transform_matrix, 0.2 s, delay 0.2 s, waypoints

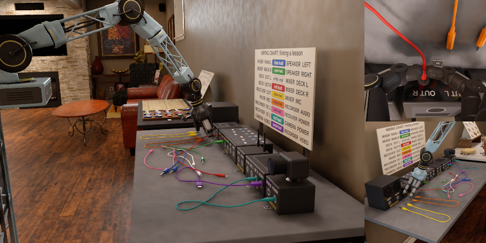R 914 186 42, 34 1 -94, 12 99 5, 4, tips 0 -16 158, 30 125 157, 0 11 161, -30 108 170. Camera 284 -1398 469, 29 94 -20, 95 -30 -3
matrix: -0.931 0.119 0.345 0.914 0.128 0.992 0.006 0.186 -0.341 0.050 -0.939 0.042; gripper: 0.004; thumb: 0.000 -0.016 0.158; index: 0.030 0.125 0.157; middle: 0.000 0.011 0.161; ring: -0.030 0.108 0.170

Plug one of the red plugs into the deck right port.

matrix: -0.930 0.120 0.347 0.918 0.130 0.992 0.006 0.185 -0.344 0.051 -0.938 0.041; gripper: 0.000; thumb: 0.000 -0.006 0.151; index: 0.030 0.126 0.156; middle: 0.000 -0.004 0.152; ring: -0.030 0.112 0.167
